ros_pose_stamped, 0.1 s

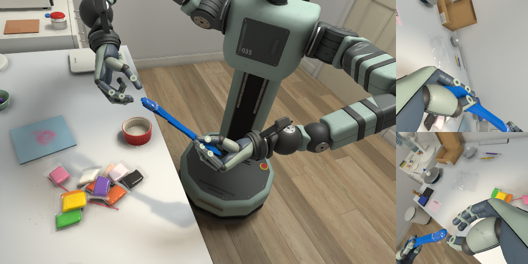R 581 -176 282, 8 96 -27, 79 -22 -57, 18, tips 13 23 105, 20 54 106, 6 54 105, -8 34 55. L 602 -10 234, 17 -94 29, -86 0 51, 0, tips 18 -33 104, 21 -41 105, 4 -30 101, -9 -36 47. Camera 950 95 623, -68 -21 -70, -40 91 11
right_pose: {position: {x: 0.5812, y: -0.1759, z: 0.2823}, orientation: {x: -0.723, y: -0.331, z: -0.295, w: 0.530}}
right_gripper: {position: 0.0182}
right_thumb: {thumb_x: 0.0130, thumb_y: 0.0234, thumb_z: 0.1047}
right_index: {index_x: 0.0202, index_y: 0.0542, index_z: 0.1061}
right_middle: {middle_x: 0.0057, middle_y: 0.0541, middle_z: 0.1053}
right_ring: {ring_x: -0.0083, ring_y: 0.0339, ring_z: 0.0546}
left_pose: {position: {x: 0.6025, y: -0.0097, z: 0.2336}, orientation: {x: 0.544, y: -0.242, z: 0.450, w: 0.665}}
left_gripper: {position: 0.0000}
left_thumb: {thumb_x: 0.0178, thumb_y: -0.0331, thumb_z: 0.1039}
left_index: {index_x: 0.0215, index_y: -0.0415, index_z: 0.1054}
left_middle: {middle_x: 0.0040, middle_y: -0.0303, middle_z: 0.1008}
left_ring: {ring_x: -0.0091, ring_y: -0.0363, ring_z: 0.0470}

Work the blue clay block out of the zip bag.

right_pose: {position: {x: 0.5813, y: -0.1747, z: 0.2824}, orientation: {x: -0.697, y: -0.387, z: -0.339, w: 0.500}}
right_gripper: {position: 0.0373}
right_thumb: {thumb_x: 0.0130, thumb_y: 0.0142, thumb_z: 0.1044}
right_index: {index_x: 0.0202, index_y: 0.0642, index_z: 0.1051}
right_middle: {middle_x: 0.0055, middle_y: 0.0650, middle_z: 0.1052}
right_ring: {ring_x: -0.0083, ring_y: 0.0340, ring_z: 0.0553}
left_pose: {position: {x: 0.6026, y: -0.0095, z: 0.2335}, orientation: {x: 0.544, y: -0.242, z: 0.450, w: 0.665}}
left_gripper: {position: 0.0005}
left_thumb: {thumb_x: 0.0183, thumb_y: -0.0661, thumb_z: 0.0842}
left_index: {index_x: 0.0127, index_y: -0.0222, index_z: 0.0956}
left_middle: {middle_x: 0.0031, middle_y: -0.0229, middle_z: 0.0944}
left_ring: {ring_x: -0.0092, ring_y: -0.0364, ring_z: 0.0470}
